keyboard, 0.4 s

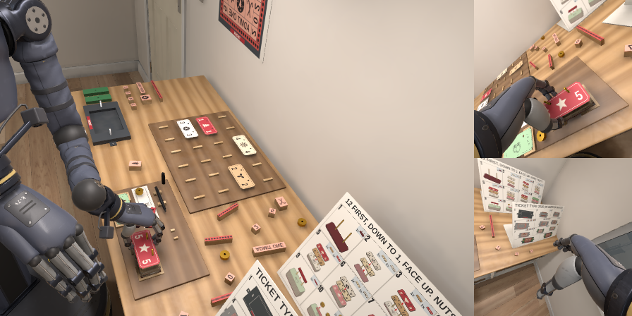R -201 475 314, 0 100 0, 92 0 -39, 96, tips 15 -12 123, 21 106 124, 4 106 125, -13 107 122, -28 104 102. L -169 827 623, 2 100 -2, -91 1 -40, 47, tips 15 -14 124, 24 -76 125, 6 -76 126, -10 -43 56, -22 -42 51. Base. Camera 882, 6 64 77, 100 -10 0

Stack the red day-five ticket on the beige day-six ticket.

L> f4 x14
